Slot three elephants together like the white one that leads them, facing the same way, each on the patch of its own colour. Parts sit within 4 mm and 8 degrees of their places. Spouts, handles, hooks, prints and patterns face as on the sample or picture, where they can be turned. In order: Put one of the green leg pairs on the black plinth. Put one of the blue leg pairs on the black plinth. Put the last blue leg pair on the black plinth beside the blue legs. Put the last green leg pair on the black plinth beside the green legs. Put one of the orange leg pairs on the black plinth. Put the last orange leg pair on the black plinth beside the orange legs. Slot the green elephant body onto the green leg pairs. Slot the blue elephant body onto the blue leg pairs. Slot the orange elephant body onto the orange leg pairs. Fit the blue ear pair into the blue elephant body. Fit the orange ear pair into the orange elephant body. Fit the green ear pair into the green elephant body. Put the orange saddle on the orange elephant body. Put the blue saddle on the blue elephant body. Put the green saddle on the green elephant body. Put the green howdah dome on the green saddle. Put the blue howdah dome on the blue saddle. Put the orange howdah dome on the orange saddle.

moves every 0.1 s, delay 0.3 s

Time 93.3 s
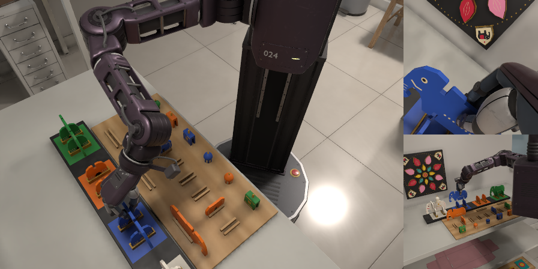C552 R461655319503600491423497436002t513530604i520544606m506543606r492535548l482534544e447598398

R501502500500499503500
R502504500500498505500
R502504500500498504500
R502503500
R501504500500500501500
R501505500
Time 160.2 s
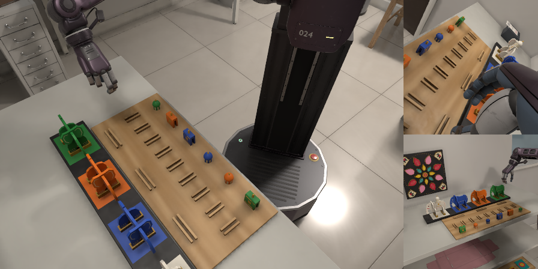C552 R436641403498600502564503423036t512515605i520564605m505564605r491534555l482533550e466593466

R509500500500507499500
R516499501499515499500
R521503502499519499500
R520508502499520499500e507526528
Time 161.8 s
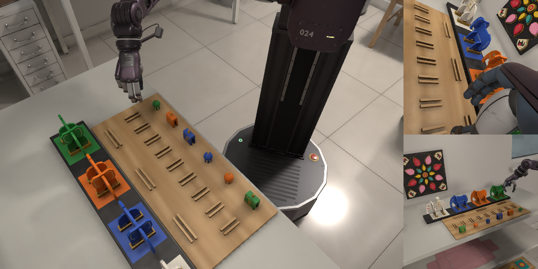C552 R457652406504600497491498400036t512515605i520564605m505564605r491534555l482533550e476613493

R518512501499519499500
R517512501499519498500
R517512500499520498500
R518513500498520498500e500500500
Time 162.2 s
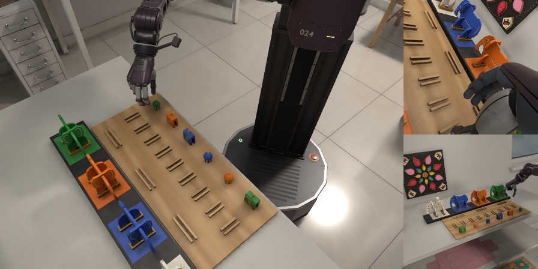C552 R464657406505600495465497407036t512515605i520564605m505564605r491534555l482533550e479616497

R518514500498519498500e497495497
R517516501499519498500e493491493
R514517500499519499500e491493489
R511517500499517499500e489490486
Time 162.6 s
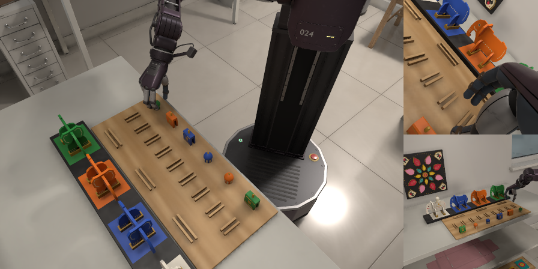C552 R471662407506599491441496419036t512515605i520564605m505564605r491534555l482533550e479617497

R507511500499511499500
hold
hold
hold
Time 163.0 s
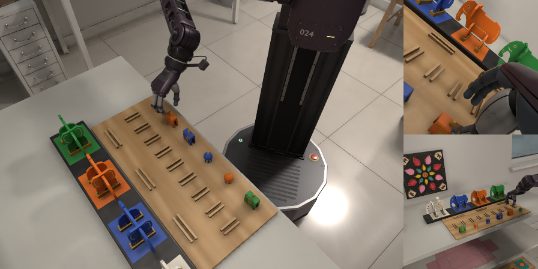C552 R476669407505599489424496435036t512515605i520564605m505564605r491534555l482533550e476613492

R500510499t500506499i500496500m500495500e497495496
R500520499500501500500e493491489
R500524499t500505500i500496500m500495500e489484484
R501520499t500503500i500496500m500495500e489484482
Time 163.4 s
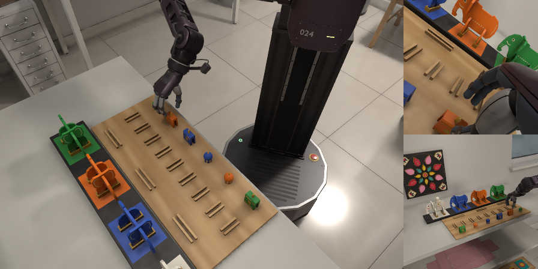C552 R476669407505599488423496437036t512516605i520564605m505564605r491534555l482533550e475613492

R501515499t500503500m500495500e492488485
R502509499t500504500i500496500m500495500
R501504500t500504500i500496500m500495500
Rt500504500i500496500m500495500
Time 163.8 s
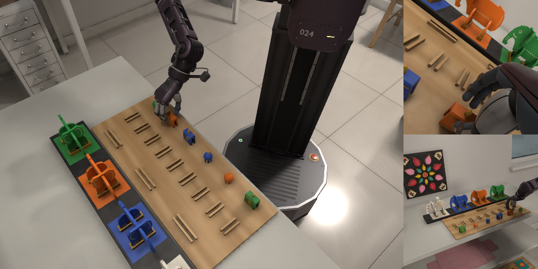C552 R476678407505599488422497437023t513522604i520558605m505557605r491534555l482533550e471607485

Rt500499500i500496500m500499500
Ri500496501m500501500
Rt500504499i500501500m500497499
R501498499t501510497i500499499m500495498r500500498l500500498
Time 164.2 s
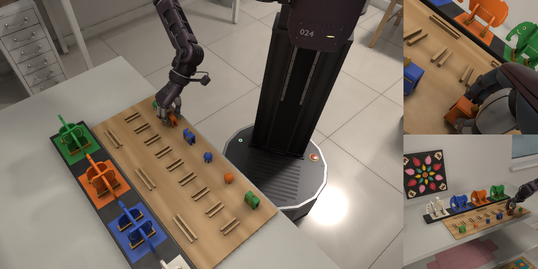C552 R476680407505599488422496437016t513525605i520554605m505552606r491534555l482533550e471606484

R500490498t501513497i499498499m500494498l501500498
R497481494501500500500t501511497i499496499r500500497l501500498e500495504
R488472484l501500498e497491495
R480468473m499494497r500500498e493488485
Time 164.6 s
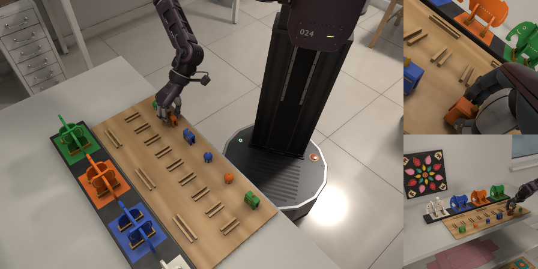C552 R476679407505599488422497437015t513525604i520554605m506552605r491534554l482533549e471607485

R472469463501500501500r500500498l500500498e490489475
R469473457
R467476454r500500498l500500498
R466478454501500501500
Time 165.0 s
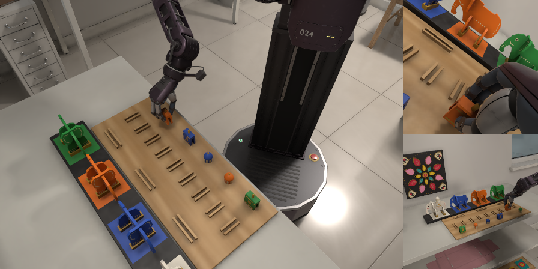C552 R470668400505599489422497437014t513526604i519554605m505552605r492534552l483533547e469602480

R465479454t500509497i500495498m500494498r500501498l500501498
R465479454
R465479454500500501500
R466479455501500501500i499497499r500501498l500501499
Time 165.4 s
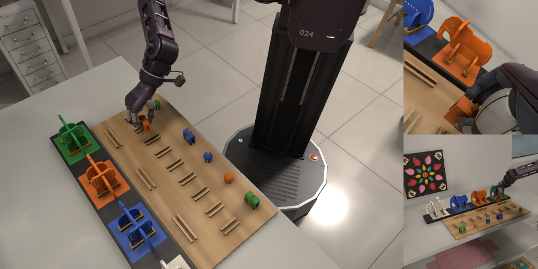C552 R457660382505600491422498437014t513526604i519554605m505552605r492534550l482533545e466598464

R467481456
R468483458e507490453
R475493467
R482501478
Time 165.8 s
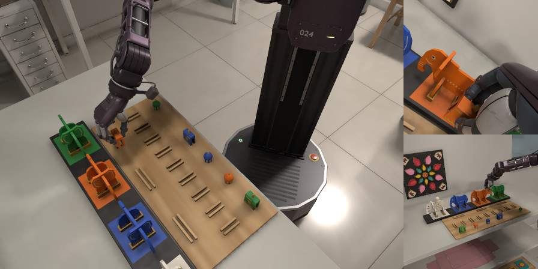C552 R443652364505600493422499437014t513526604i520553605m505551605r492535548l482534543e466594446

R491506490
hold
R501500501500500501500
hold
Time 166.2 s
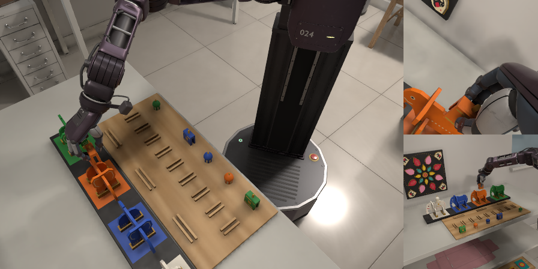C552 R434650352504600493422499437014t513526604i519553605m505551605r492535547l482535543e469594434

hold
hold
hold
R500499501
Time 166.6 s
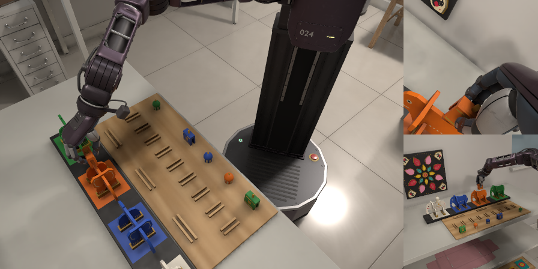C552 R434650352504600493422498437014t513526604i519553605m505551605r492535547l482535543e469594434

hold
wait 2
R502502501502494502500
R502504501503489503500
R501505501502491502500t499509498i500496499r500501500
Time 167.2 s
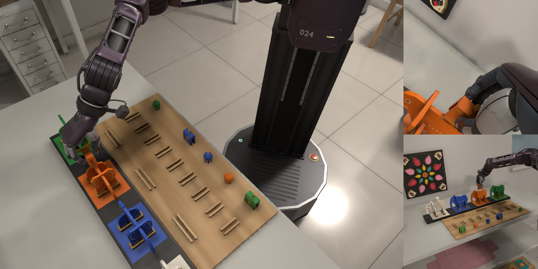C552 R434650352504600493422498437014t513526604i519553605m505551605r492535547l482535543e469594434

R501505500
R501506500500499500500
R501508500
R501510501
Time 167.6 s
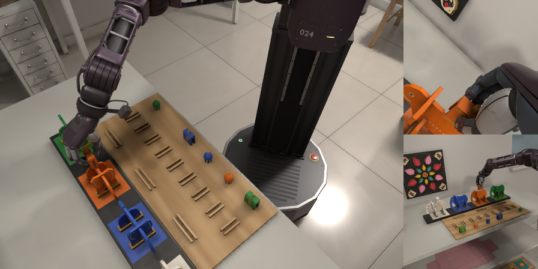C552 R434652352502600496429498429014t512526604i520553605m505551605r492536547l482535543e469595434

R501512502
R501513502
R501513501
R501509501
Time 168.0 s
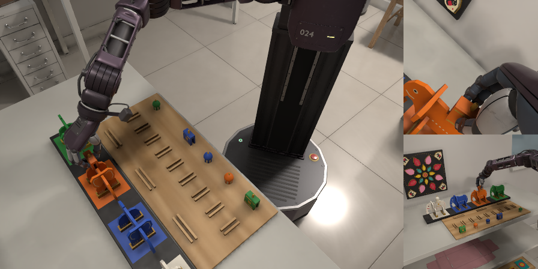C552 R434655352502600496430498429014t512525604i520553605m505551605r492536547l482535543e469596433

hold
hold
hold
Rt502519493i499492497m499490495r500500501l500500501
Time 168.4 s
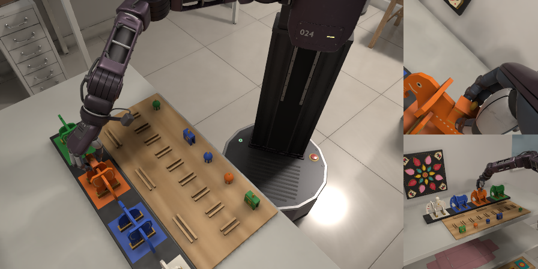C552 R434659352502600495430498429014t512526604i520553605m505551605r492536547l482535543e469597433

R501502501t504531485i498486494m499484491
R501504501499500499500t505537480i497483493m499481490
R501506502497500499500m498481490r500500499
R501508502497500499500i498483493l500500499
R501509502498500500500
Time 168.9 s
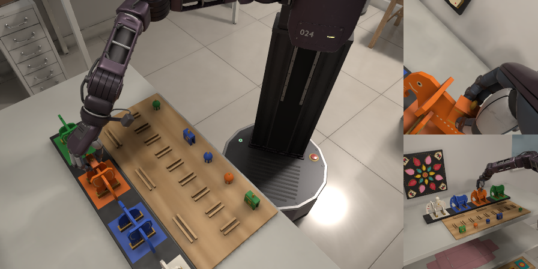C552 R434659352502600495430498429012t513527604i519552604m507551605r492536548l482535544e469598433

R501509501
R501509500
hold
hold
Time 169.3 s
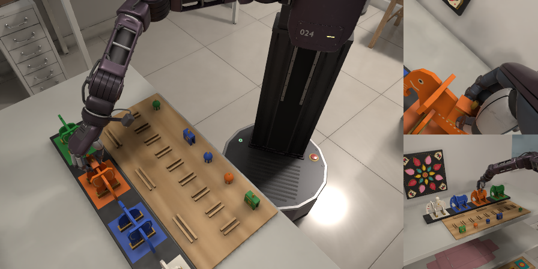C552 R434661353502600492430496429012t513527604i520552604m505551605r492536547l481535543e469599434

hold
R501506501
R501507501
R500510501
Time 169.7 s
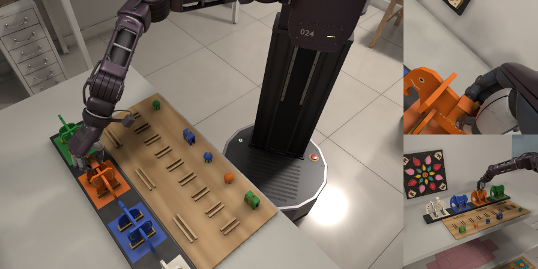C552 R434661353503600491430496429012t513527604i520552604m505551605r492536547l481535543e469599434

R500512501
hold
R500510501501500500500
hold
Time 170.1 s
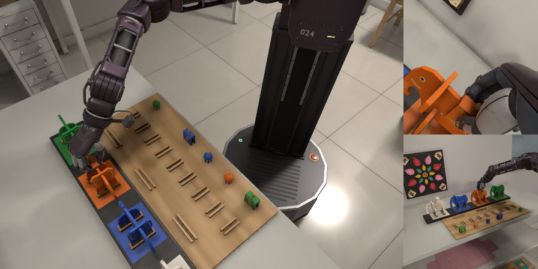C552 R434662352503600491430495429012t513528604i520552604m505551605r492536547l481535543e469600434

hold
R501505501501500500500t503527487i498486495m499485492
R501500501t501510497i499495499m500494498
R501500501t500499500i500501500m500501500
R501498501t500497500i500503500m500503500e499495500
R502485501t500496500i500505500m500505500
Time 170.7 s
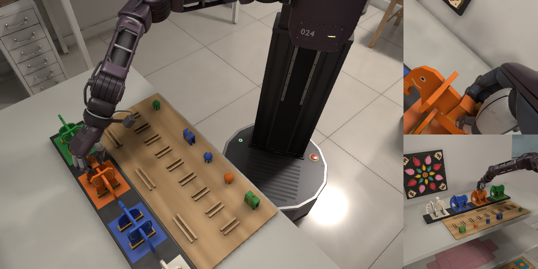C552 R434662353503600490430495429012t513527604i520553605m505551605r492536547l481535543e468600435

R504470502t500488500i500512500m500512500r500500503l500500502
R514464509499501500500t500490500i500509500m500510500r500499503l500499503
R527469517t500494500i500504500m500506500r500498506l501498505
R539486525500502500500m500501500l501499503
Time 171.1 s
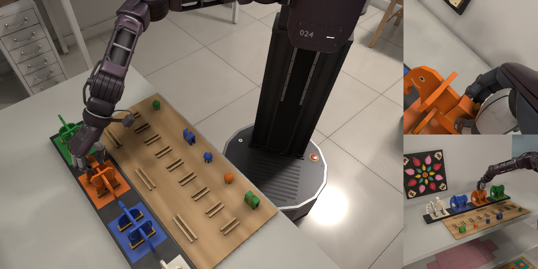C552 R434659353503600491430496429021t513523604i520557605m505556605r492536547l481535543e468597436

R546503530500503499500r500500503l500500502
R549514532500503499500r500500502l500500501
R550517532500502499500l500500501
R550517532500502499500r500500502l501500502
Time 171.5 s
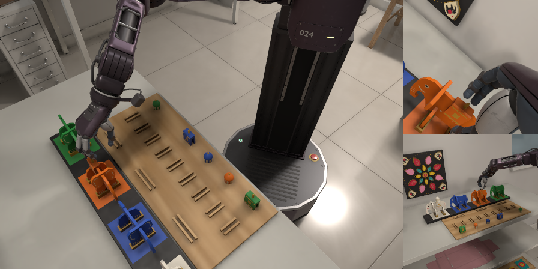C552 R444650360502600490428495430037t513515604i520564605m505564605r492534553l482533548e466595449

R551518533500503498500
R551518533500503498500
R551519533500503498500
R548519531
